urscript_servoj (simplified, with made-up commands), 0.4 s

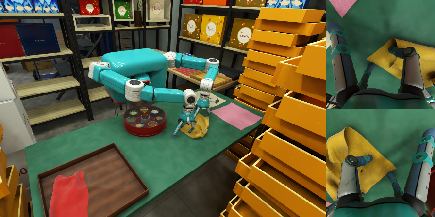R joints 93 7 -77 50 -91 85 53, 527 45 12, 0 0 -100, -99 -13 0, 50, tips 0 -32 123, 95 0 109, 0 32 123, -94 0 111. L joints 77 59 -73 103 -92 84 70, 471 237 14, -1 1 -100, 98 17 -1, 50, tips 0 32 123, 93 0 111, 0 -32 123, -95 0 110. Torso joints 325. Base. Camera 1097 -560 648, -68 52 -52, 59 81 4
right: servoj([1.6310, 0.1253, -1.3409, 0.8702, -1.5957, 1.4756, 0.9255])
right: rq_move(153)
right: set_thumb([0.000, -0.032, 0.123])
right: set_index([0.095, 0.000, 0.109])
right: set_middle([0.000, 0.032, 0.123])
right: set_ring([-0.094, 0.000, 0.111])
left: servoj([1.3497, 1.0226, -1.2750, 1.7977, -1.6136, 1.4628, 1.2279])
left: rq_move(153)
left: set_thumb([0.000, 0.032, 0.123])
left: set_index([0.093, 0.000, 0.111])
left: set_middle([0.000, -0.032, 0.123])
left: set_ring([-0.095, 0.000, 0.110])
set_torso([0.325])
set_base([0.000, 0.000, 0.0000])

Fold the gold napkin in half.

right: servoj([1.6226, 0.1162, -1.3457, 0.8565, -1.5995, 1.4669, 0.9184])
right: rq_move(181)
right: set_thumb([0.000, -0.025, 0.121])
right: set_index([0.094, 0.000, 0.110])
right: set_middle([0.000, 0.022, 0.120])
right: set_ring([-0.095, 0.000, 0.110])
left: servoj([1.3444, 1.0186, -1.2774, 1.7897, -1.6193, 1.4570, 1.2228])
left: set_index([0.096, 0.000, 0.108])
left: set_middle([0.000, -0.032, 0.124])
left: set_ring([-0.097, 0.000, 0.108])
set_base([0.000, 0.000, 0.0002])
